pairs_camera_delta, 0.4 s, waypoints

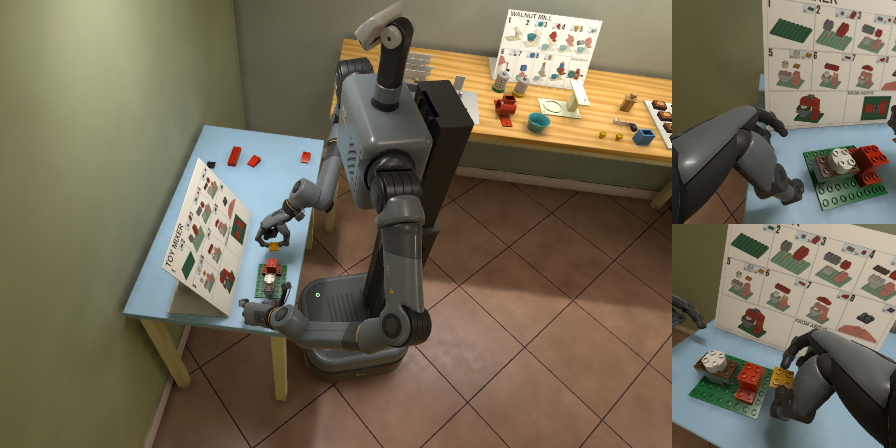R -205 72 1508, -3 88 47, -100 -6 6, 14, tips 18 24 109, 26 66 110, 6 45 64, -14 43 56. L -231 242 1396, -2 -4 100, 100 -9 2, 45, tips 17 -4 122, 27 -88 123, 6 -44 75, -13 -40 67. Base. Camera 1328, 7 -61 -79

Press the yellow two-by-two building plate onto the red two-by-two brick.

R: position x=-4 y=+44 z=-28 rotation rx=-0.6 ry=+2.9 rz=+4.2 grip=-14 thumb thumb_x=+1 thumb_y=+4 thumb_z=-2 index index_x=+0 index_y=-6 index_z=-3 middle middle_x=+0 middle_y=+0 middle_z=+0 ring ring_x=+0 ring_y=+0 ring_z=+1 | L: position x=-1 y=+0 z=-1 rotation rx=-0.2 ry=-0.2 rz=+0.1 grip=+1 thumb thumb_x=+0 thumb_y=+0 thumb_z=+1 index index_x=+0 index_y=+0 index_z=+0 middle middle_x=+0 middle_y=+0 middle_z=+0 ring ring_x=+0 ring_y=+0 ring_z=-1 | base forward=+0 left=+0 turn_left=+0.1
